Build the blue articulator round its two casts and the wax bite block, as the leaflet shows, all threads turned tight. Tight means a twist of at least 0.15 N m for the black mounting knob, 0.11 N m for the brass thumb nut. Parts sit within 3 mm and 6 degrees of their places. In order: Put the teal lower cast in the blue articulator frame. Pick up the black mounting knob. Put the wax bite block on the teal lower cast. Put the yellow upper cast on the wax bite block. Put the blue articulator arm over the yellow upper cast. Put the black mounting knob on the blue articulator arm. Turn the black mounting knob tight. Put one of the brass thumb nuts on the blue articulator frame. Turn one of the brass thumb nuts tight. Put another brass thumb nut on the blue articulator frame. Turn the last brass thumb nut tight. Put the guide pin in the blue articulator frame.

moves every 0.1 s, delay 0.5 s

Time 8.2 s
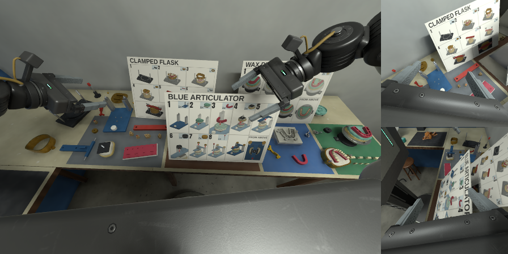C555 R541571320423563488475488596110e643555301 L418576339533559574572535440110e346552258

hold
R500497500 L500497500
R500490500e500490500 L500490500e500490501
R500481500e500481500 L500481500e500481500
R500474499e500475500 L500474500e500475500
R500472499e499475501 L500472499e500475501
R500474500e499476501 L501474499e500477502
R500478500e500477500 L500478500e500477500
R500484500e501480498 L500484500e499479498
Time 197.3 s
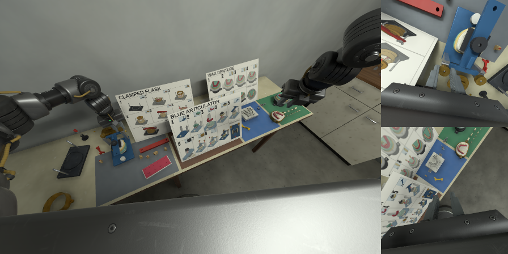C555 R602600347511594533595500468026e643522293 L401657354500600500415500448025e376567303

L501501500500560500500
L501501500500560500500
L501501500500560500500
L501501500500560500500e503489504
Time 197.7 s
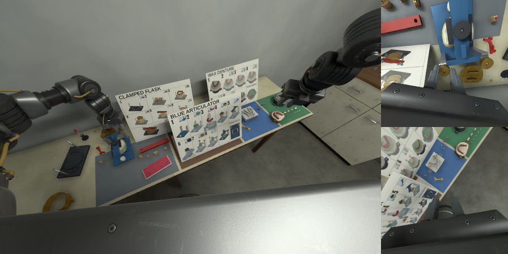C555 R602600347511594533595500468026e643522293 L401657354500600500400500505025e376566304

L501501499500556500510
L501501499500537500508
hold
L500500500
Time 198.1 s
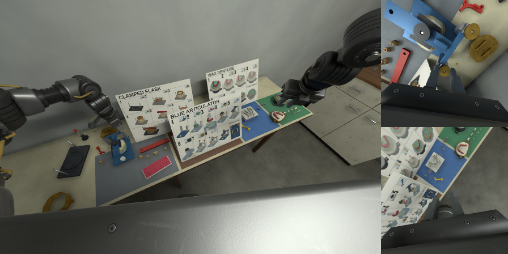C555 R602600347511594533595500468026e643522293 L401657354500600500436500577025e376562305

L499499500500496500500
L499499500500477500500
L500500500500456500500
L500500500500443500500e498507497
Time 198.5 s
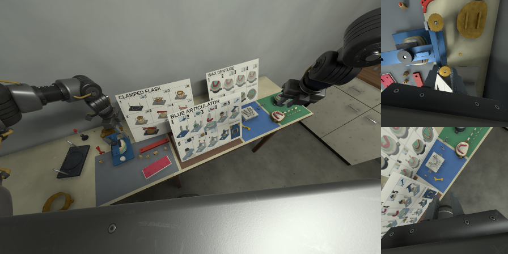C555 R602600347511594533595500468026e643522293 L402657353500600500495500600033e377558306

L500500500500441500500
L500499500500440500500
L500500499500440500500
L500499500500440500500
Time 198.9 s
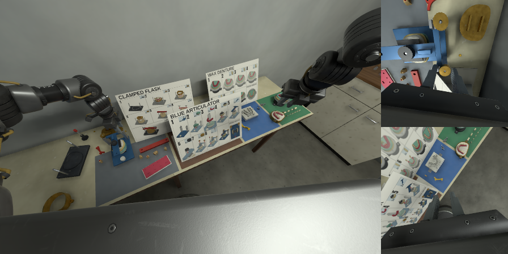C555 R602600347511594533595500468026e643522293 L401657354500600500475500597033e377558306

L500500500500441500500e500508499
L500500500500440500500
L500500500500444500500
L500500500500463500500
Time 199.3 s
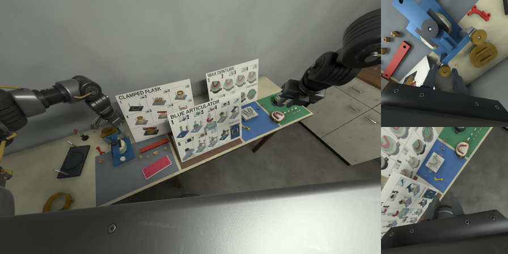C555 R602601347511594533595500468026e643522293 L402657354500600500412500548033e376563305

hold
hold
L500500500500500500487
hold
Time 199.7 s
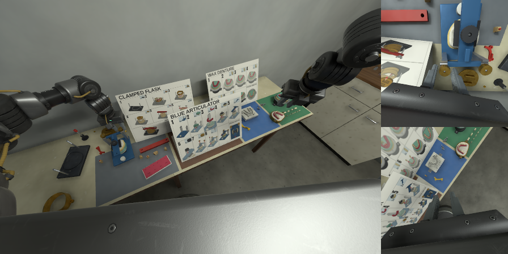C555 R602601347511594533595500468026e643522293 L402657354500600500405500469033e376566304

hold
hold
L500500500500504500500
L500500500500523500494
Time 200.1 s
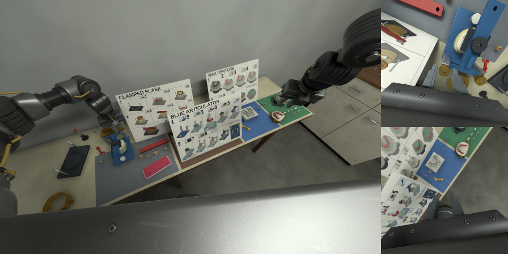C555 R602601347511594533595500468026e643522293 L402657354500600500415500448033e376568303

L500501500500544500500
L500501500500557500500e500488502
L500501500500560500500
L500501500500560500500
